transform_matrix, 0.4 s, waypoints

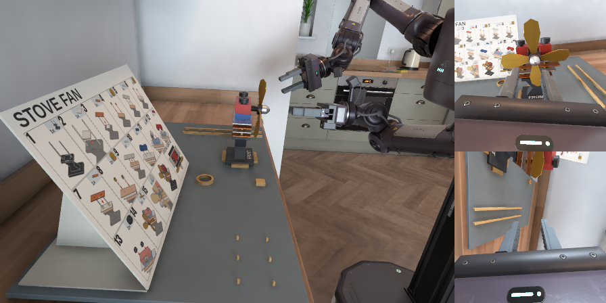R 581 -116 204, 89 24 -40, 34 23 91, 34. L 577 73 168, 100 -1 0, -1 -98 -18, 36. Base. Camera 758 853 381, 0 -91 -40, -100 -2 5
right matrix: -0.310 0.345 0.886 0.581 0.943 0.228 0.241 -0.116 -0.119 0.911 -0.396 0.204; gripper: 0.034
left matrix: 0.001 -0.012 1.000 0.577 -0.184 -0.983 -0.012 0.073 0.983 -0.184 -0.003 0.168; gripper: 0.036
base: 0.000 0.000 0.000

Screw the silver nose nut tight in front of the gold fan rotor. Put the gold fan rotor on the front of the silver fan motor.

done
